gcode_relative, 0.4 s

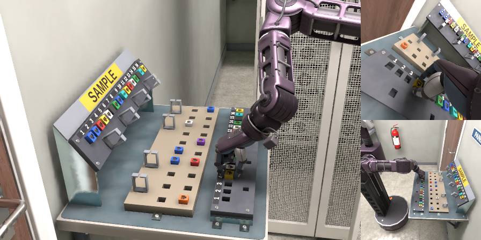R 470 12 37, 0 -1 -100, 100 -1 0, 10, tips 13 24 105, 12 55 106, 5 38 53, -9 36 47, -18 35 43. Base. Camera 380 789 597, 22 -85 -47, -97 -23 -5

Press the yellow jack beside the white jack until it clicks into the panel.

G91 G1 X8.9 Y-0.6 Z14.9 A0.4 B-0.2 C2.1 S19.8
M100 (thumb) -0.2 -4.6 0.0
M100 (index) 0.0 4.9 0.0
M100 (middle) 0.0 -0.5 5.5
M100 (ring) 0.2 -2.5 6.8
M100 (little) -0.4 -2.0 5.3
